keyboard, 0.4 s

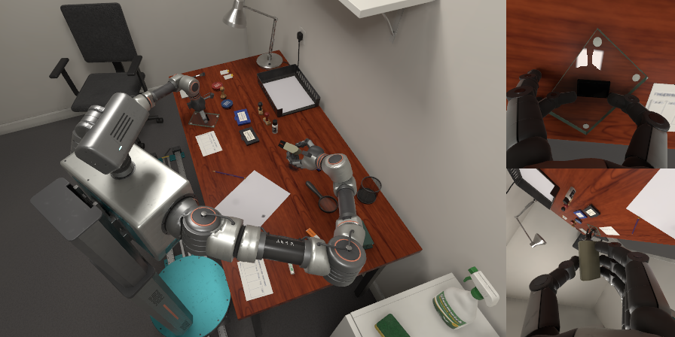R 118 947 811, -52 46 72, -46 56 -69, 25, tips 0 -23 145, 23 15 146, 0 19 145, -23 19 146. L -333 1186 1284, 12 99 5, 37 0 -93, 43, tips 0 33 130, 23 -79 145, 0 -27 130, -23 -83 142. Base. Camera 1203, -4 79 61, 100 5 0

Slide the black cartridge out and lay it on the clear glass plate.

R> x15 L> x1 ring 0 1 1
